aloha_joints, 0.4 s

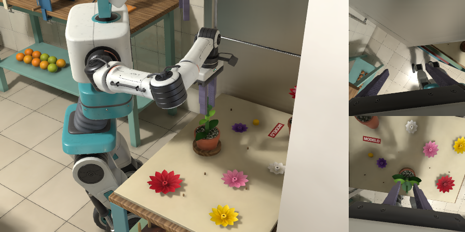R joints 111 54 -98 118 -75 92 -78, 387 -224 1010, 0 0 -100, -64 -77 0, 44. L joints 146 55 -117 105 124 -103 46, 378 287 1155, 0 0 -100, 0 -100 0, 128. Torso joints 359. Base. Camera 145 -1532 1890, 8 82 -57, 99 -12 -3
[2.545, 0.962, -2.037, 1.829, 2.169, -1.793, 0.806, 1.00, 1.937, 0.951, -1.711, 2.056, -1.306, 1.613, -1.353, 0.34, 0.359, 0.000, 0.000, 0.000]

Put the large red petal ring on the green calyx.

[2.545, 0.963, -2.037, 1.830, 2.169, -1.793, 0.806, 1.00, 1.978, 0.940, -1.672, 2.027, -1.252, 1.670, -1.359, 0.34, 0.359, 0.000, 0.000, 0.000]
